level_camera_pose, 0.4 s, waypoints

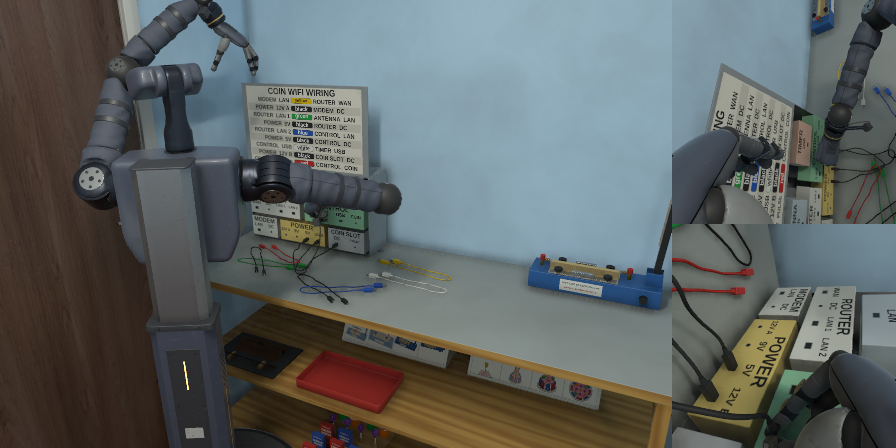R -74 700 1943, 34 71 62, -87 -1 49, 0, tips 16 36 124, 16 56 125, 7 45 63, -10 43 56, -22 42 51. L -313 149 1767, -17 97 15, -98 -14 -15, 96, tips 15 12 123, 21 -106 124, 4 -106 125, -13 -107 122, -28 -104 102. Base. Camera 1599, -1 35 94, 100 3 0
R482675736534571562413499549000t500500500i500500500m500500500r500500500l500500500 L422537692483597515402486485096t500500500i500500500m500500500r500500500l500500500 B500500500

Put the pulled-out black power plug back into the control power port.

R482675736534571562413499549007t500495500i499505500
